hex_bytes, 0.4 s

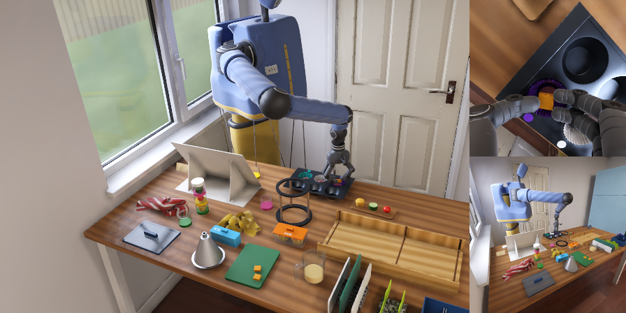R 395 1090 1679, 1 100 0, -99 1 -16, 18, tips 0 -23 159, 15 17 160, -15 17 160. Base. Camera 1132, -5 47 88, 99 10 0

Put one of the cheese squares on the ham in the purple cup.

80D7F8811800800800FAD800800800800800800800800800800800800
